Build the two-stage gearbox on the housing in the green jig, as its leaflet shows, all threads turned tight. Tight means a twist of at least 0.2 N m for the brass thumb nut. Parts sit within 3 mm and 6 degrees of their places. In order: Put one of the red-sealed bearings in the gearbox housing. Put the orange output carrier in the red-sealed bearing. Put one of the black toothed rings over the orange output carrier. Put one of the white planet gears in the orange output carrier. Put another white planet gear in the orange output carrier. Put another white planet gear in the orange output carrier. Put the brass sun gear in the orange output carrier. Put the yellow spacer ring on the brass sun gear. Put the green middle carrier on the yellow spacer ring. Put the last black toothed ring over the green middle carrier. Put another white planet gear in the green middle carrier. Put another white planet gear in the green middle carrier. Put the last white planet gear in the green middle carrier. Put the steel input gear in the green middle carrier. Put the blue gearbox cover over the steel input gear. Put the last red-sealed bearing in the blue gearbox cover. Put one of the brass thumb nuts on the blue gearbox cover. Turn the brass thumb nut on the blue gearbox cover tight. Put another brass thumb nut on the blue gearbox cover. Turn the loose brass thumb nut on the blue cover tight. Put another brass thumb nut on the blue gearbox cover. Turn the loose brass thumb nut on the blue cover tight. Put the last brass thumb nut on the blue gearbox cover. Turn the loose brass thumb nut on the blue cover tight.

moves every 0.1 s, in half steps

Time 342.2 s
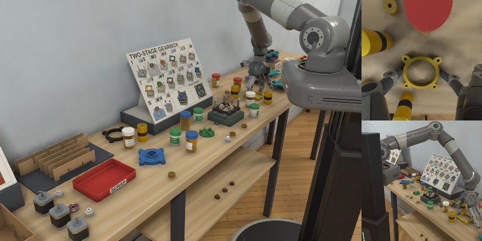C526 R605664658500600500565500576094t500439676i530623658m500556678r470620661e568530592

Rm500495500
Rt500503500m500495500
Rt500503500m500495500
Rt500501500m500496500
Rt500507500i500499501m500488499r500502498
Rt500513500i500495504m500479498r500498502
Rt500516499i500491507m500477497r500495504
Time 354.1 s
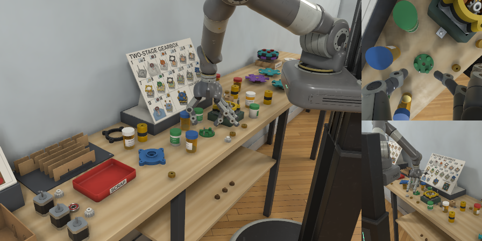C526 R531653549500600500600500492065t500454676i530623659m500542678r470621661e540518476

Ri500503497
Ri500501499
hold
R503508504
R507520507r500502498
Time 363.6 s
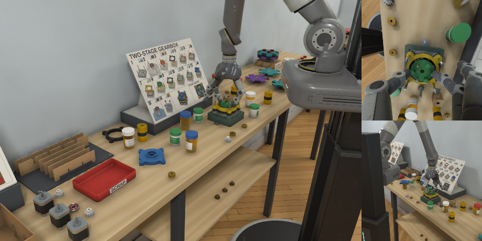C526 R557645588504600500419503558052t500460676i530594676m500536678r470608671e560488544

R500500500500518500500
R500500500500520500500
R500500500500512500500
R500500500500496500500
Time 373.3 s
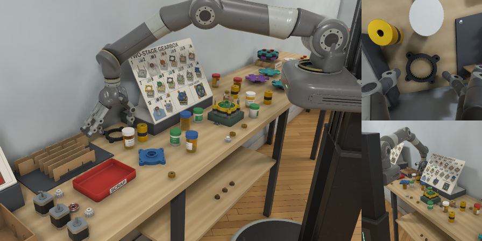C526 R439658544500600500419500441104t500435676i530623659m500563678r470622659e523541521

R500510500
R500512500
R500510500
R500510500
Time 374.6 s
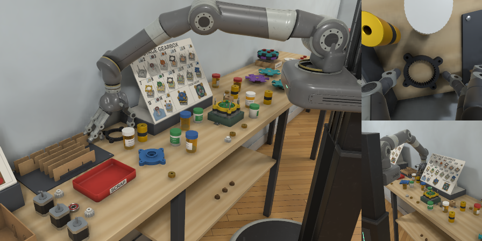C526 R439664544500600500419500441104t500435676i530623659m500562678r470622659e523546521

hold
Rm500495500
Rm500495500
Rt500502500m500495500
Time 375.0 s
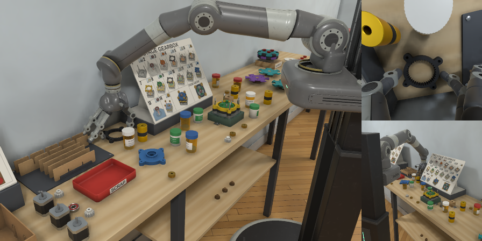C526 R439664544500600500419500441093t500439676i530622660m500556678r470624657e523546521

Rt500502500m500495500
Rt500503500m500495500
Rt500504500m500495500
Rt500499500m500499500
Rt500505500i500501499m500491499r500497502
Rt500511500i500498502m500482498r500493506
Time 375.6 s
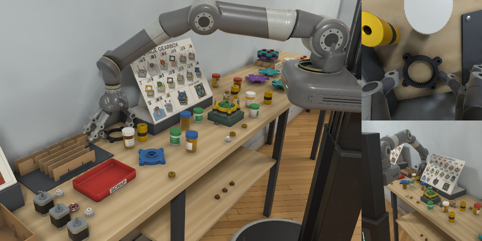C526 R439664544500600500419500441087t500441676i530621660m500551678r470623658e523546521

Rt500516499i500494505m500477497r500492506
Ri500492506r500492506
Rt500518499i500491506m500476497r500492506
Ri500493505r500492505
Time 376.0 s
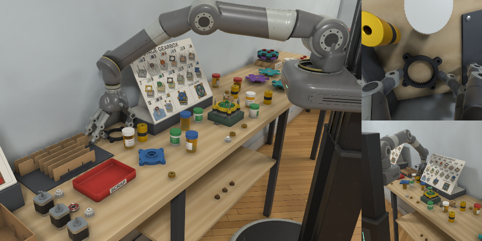C526 R439664544500600500419500441085t500442676i530611668m500550678r470613666e523546521

Rt500517499i500492505r500492505
Ri500492505r500492505
R500490500r500493504
R500472500i500495503r500493504
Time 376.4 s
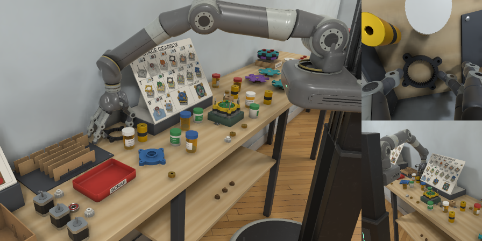C526 R439662544500600500419500441084t500442676i530603673m500550678r470603672e523545521

R500448498i500496502r500493504
R500424500r500494503e510450486
R500410500i500498501r500494503
R500402500i500497501
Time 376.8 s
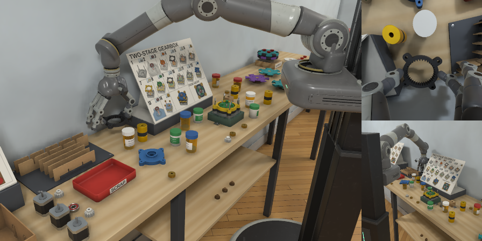C526 R439648544499600500419499441084t500442676i530600674m500550678r470597675e525535519

R500398500
R500396502
R506398499i500497501
R513400495
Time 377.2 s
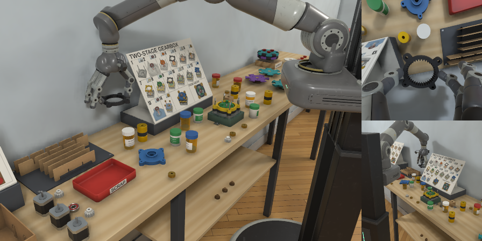C526 R440623543499600500419499441085t500443676i530596676m500551678r470595676e529521518

R528406487500498498500
R549418477500494498500
R568438469500494498500
R583464462500494498500
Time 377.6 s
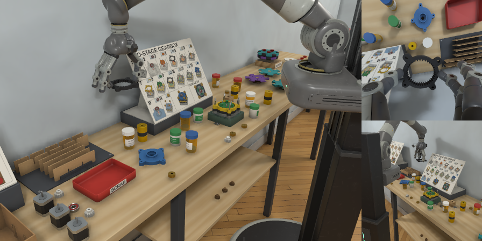C526 R450608539499600500421499439085t500443676i530595676m500551678r470595676e539503514

R591484463500492498500e561424468
R596496470502492498500
R600500479502492498500
R602500493500490498500
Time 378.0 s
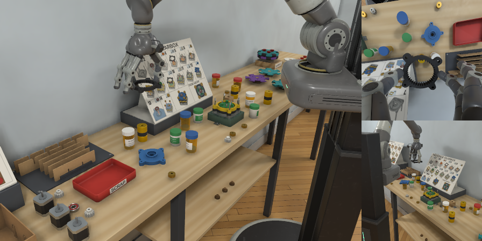C526 R473606532499600500425499433085t500443676i530595676m500551678r470595676e554487509

R602498503500490498500
R602500514499492496500
R598500523499492496500
R596500533500492498500
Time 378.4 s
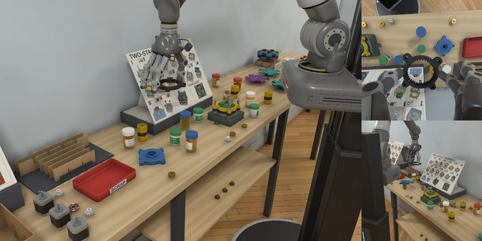C526 R496606536499600500430499428085t500443676i530595676m500551678r470595676e568476512

R595500539502492498500
R595500541502494498500
R590500546500494498500
R587500553500492498500
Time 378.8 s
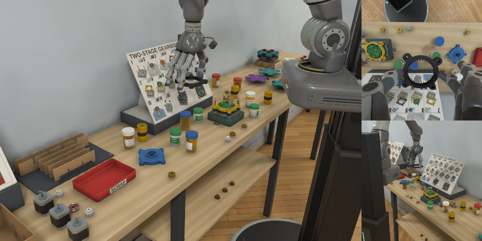C526 R516606546499600500434499425085t500443676i530595676m500551678r470595676e581470516

R582500560500492498500
R579500563500494498500
R576500567502496498500
R570500572502496500500
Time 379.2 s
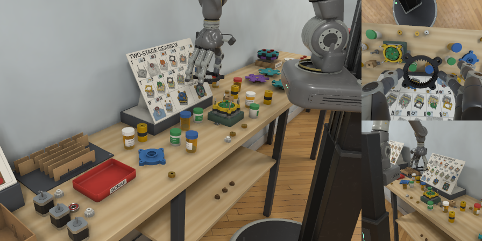C526 R533606561499600500438500421085t500443676i530595676m500551678r470595676e591467521

R569500575500494500500
R567502577500494498500
R565512575502496498500
R560530572502496498500e478510524
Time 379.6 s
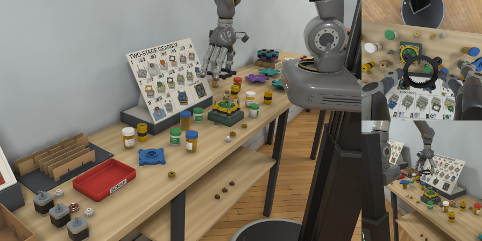C526 R548608577500600499441499419085t500443676i530595676m500551678r470595676e593466526

R552552562502496500500e458518534
R539572548502496500500e446526547
R526584532e441534554
R513588516
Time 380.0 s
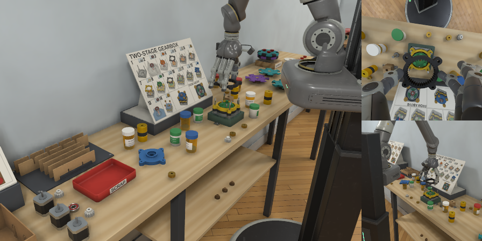C526 R556624587500600499443500418085t500443676i530595676m500551678r470595676e582472536

R505576505
R502558500
R500536498
hold
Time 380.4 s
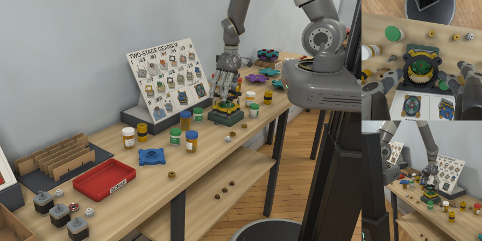C526 R556636587500600500443500418085t500443676i530595676m500551678r470595676e574479545

hold
hold
hold
hold
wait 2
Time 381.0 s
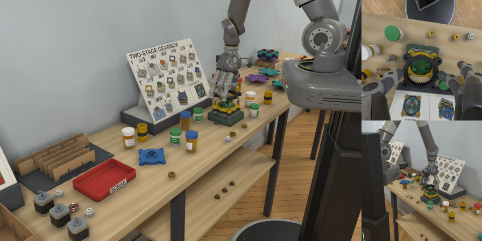C526 R556636587500600500443500418085t500443676i530595676m500551678r470595676e574479545

R500504500498500500500
R500508500496500501500
R498510502496500501500
R498510502496500501500
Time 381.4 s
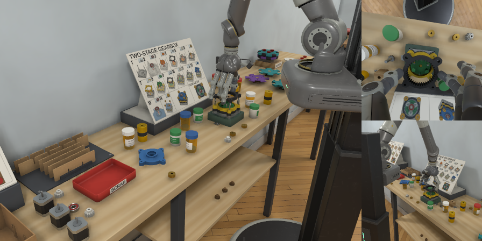C526 R556637587499600498443498418085t500443676i530595676m500551678r470595676e574480547

R500510500
R500510498
R500510500
R500510500
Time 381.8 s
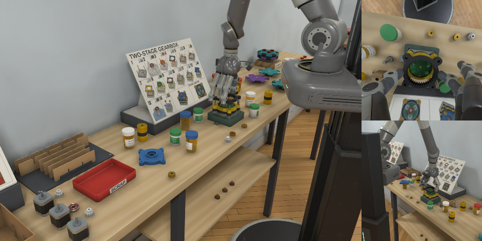C526 R556640587499600497443497418085t500442676i530595676m500551678r470595676e573481550

R500510500
R502512500
R500512500
R500512500
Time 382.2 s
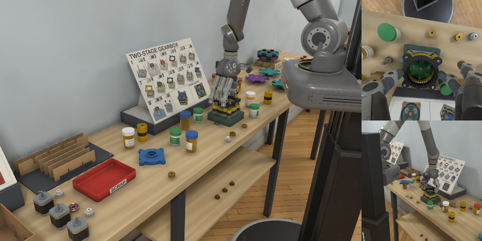C526 R556642587499600497443497418085t500442676i530595676m500551678r470595676e572483552

R500510500
R500510500
R500510500
R500510500
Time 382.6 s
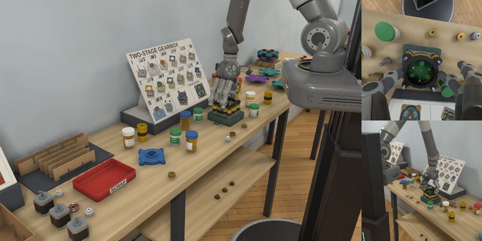C526 R556645587499600497443497418085t500442676i530595676m500551678r470595676e571484554

R500510500
R500510500
R500508500
hold
hold
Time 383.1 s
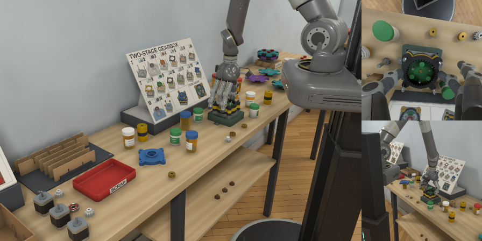C526 R556647587499600497443497418085t500443676i530595676m500551678r470595676e571486555

hold
hold
hold
R500500500
hold
hold
hold
R500500500
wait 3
Rt500512500m500482498
Rt500503500m500495500
Rt500499500m500501500
Rt500498500m500502500
Rt500497501m500503500
Rt500495501i500502499m500505500r500502499
Rt500490501i500515492m500513500r500515492
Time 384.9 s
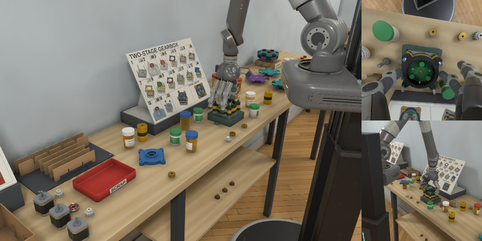C526 R556646587499600497443497418093t500438677i530595676m500555678r470595676e571486555

Rt500491500i500517491m500511500r500517491
Rt500494499i500516490r500516490
Rt500499499i500515489r500515490
Rt500501499i500513490r500512491
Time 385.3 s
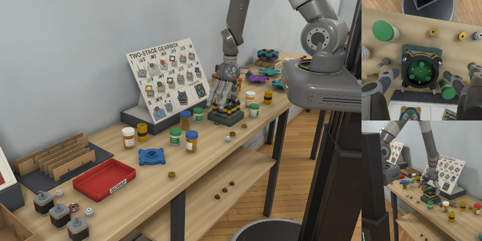C526 R556647587499600497443497418111t500431676i530615665m500565678r470615665e571486555

Rr500509493
hold
R500494498t500503500i500502498m500498500r500504496
R495476493500498500500t500502500i500501500m500496500r500502498
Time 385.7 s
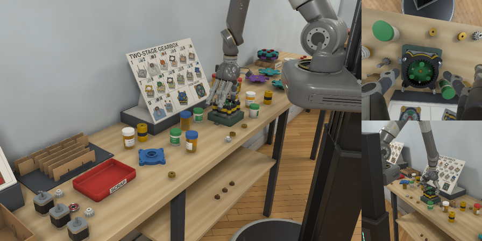C526 R556646587499600497443497418109t500432676i530624658m500565678r470623658e571485555

R486460480500496500500t500507501i500496504m500488501r500499501
R467456453500490500500t500503500i500500501m500495500r500502498
R448462428500482500500t500500499i500501499m500503500r500504496
R435476410500478502500t500498499
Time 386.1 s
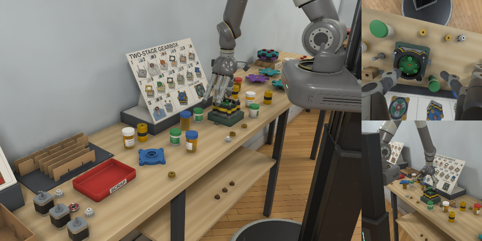C526 R549637578499600497450497413100t500436676i530623659m500559679r470622660e573479543

R429490401498478502500t500498500i500503497
R426498400498476502500r500504496
R425500400498476502500e474502446
R426500400498476502500e474504446
